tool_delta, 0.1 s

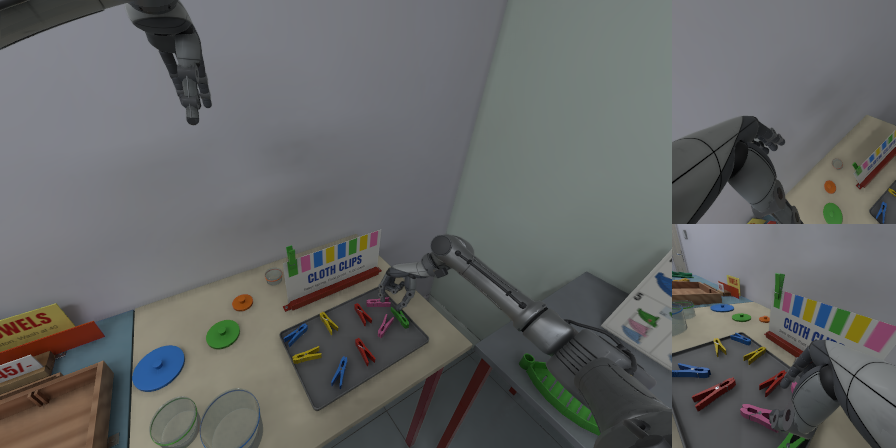R 161 647 557, -27 90 -33, -81 -3 58, 20, tips 14 26 134, 16 76 136, 7 47 80, -10 44 71. L -223 99 490, 0 100 0, 33 0 -95, 104, tips 9 10 133, 25 -112 135, 7 -113 135, -11 -113 131. Base. Camera 737, 0 56 83, 100 0 0

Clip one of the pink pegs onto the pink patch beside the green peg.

R489499522505492496501t500500501i500500499m500500500r500500500 L500500500500500500500 B500500500
